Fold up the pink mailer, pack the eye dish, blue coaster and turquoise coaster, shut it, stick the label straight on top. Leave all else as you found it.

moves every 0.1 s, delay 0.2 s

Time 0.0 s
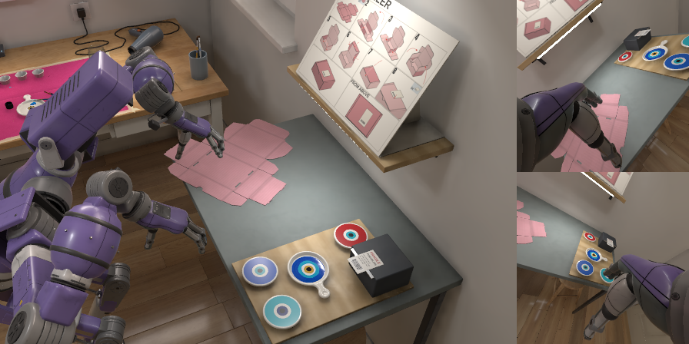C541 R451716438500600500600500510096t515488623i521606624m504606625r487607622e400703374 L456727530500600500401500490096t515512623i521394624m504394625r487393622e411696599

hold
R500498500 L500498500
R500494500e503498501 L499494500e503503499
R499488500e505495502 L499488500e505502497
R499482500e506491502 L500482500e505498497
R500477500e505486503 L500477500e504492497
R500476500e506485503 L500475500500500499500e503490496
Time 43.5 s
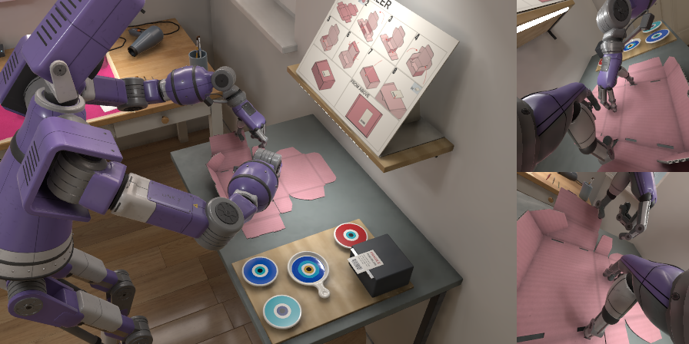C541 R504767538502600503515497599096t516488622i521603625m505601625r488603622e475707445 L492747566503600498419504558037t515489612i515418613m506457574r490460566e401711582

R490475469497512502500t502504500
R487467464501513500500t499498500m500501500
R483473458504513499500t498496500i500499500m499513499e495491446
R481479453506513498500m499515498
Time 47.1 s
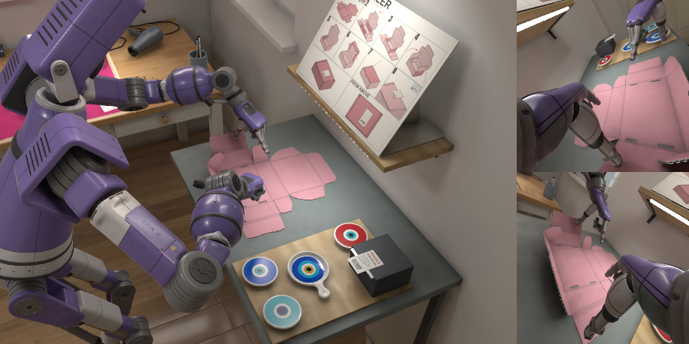C541 R491749503508599513549484586071t515488623i516605624m506544576r490540571e466701401 L492747566503600498419504558071t516512623i515395624m506457574r490460566e401711581

hold
R498501501500502500500t500502501i499498501 L502504492500497501500t500491501i500505501
R496502502500504501500 L505511479501490502500i500511501
R493503503500506501500t500504501i499496501 L507523472502486502500t500488501i500512501
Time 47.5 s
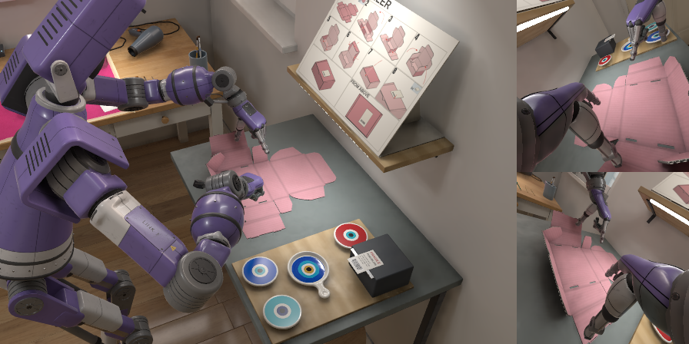C541 R490749503508599513550484585071t515488623i515605624m506544574r490540566e466702401 L493747565503600498418503557069t516510624i515396624m506457574r490460566e401711581

R493504504499507500500i500497501 L506535477502488502500t500492500i500509500
R492504505499507500500t500503501i500496501 L503542486501493501500t500490501i500508501m500500499r500500499
R493503505500506500500t500507502i500492502m500500499r500500499 L501539495500497500500t499499500i499502500m499500500r500500499
R493503504500506501500t500503500i500498500m500500501r500500501 L500531499t500497500i500504500m499500500
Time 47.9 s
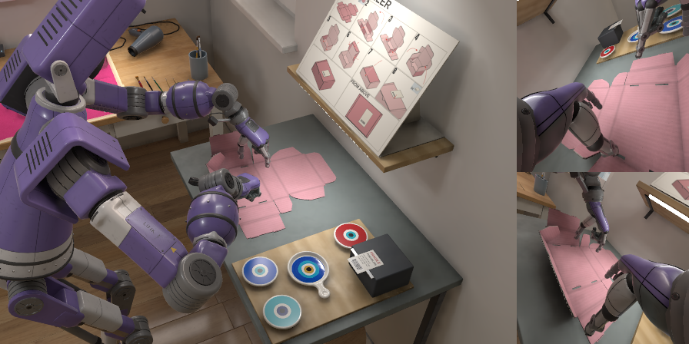C541 R488750505509599512557485581065t515492624i515601625m506544574r490540566e465706404 L495760556500600500410500544049t516497625i515410625m506457574r490460566e401717575

R493503503499507500500t500503500i500498500m500500501 L500520500t500487500i501513500m500500498r500500498
R492504504499507500500i500499499r500500501 L499514500t501475498i502523498m501500497r500500497
R493505505500507501500t500502499i500497499 Lt500481500i501515500m501500497r500500497
R494504505500506501500t500503500i500497500m500500499 L498515501t501485500i501508500m500500497r500500497
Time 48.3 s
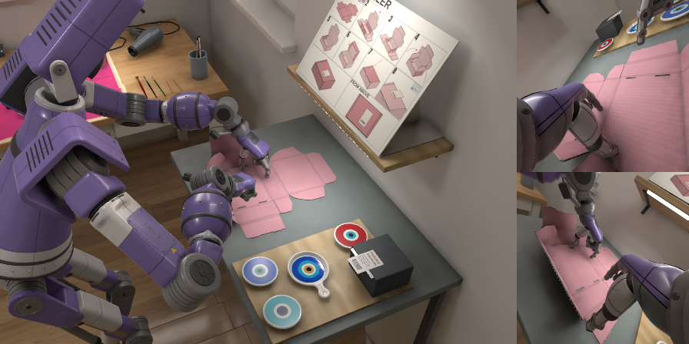C541 R484752506509599510565486575058t515497625i515596626m506543575r490540567e464710407 L495766556501600500410501543046t515497624i515416626m506457572r490460564e401719573

R495503505499506500500t500504500i500496500 Lt500492500i500498500m500500497r500500497
R494503505499507500500t500504500i500495497 Lt500494500i500495500m500500497
R494503505500507501500t500504500i500496497 Lt500496500i499494500m500500497r500499498
R494504505500507501500t500503499i500495493 Lt500497500i499493501m500499498
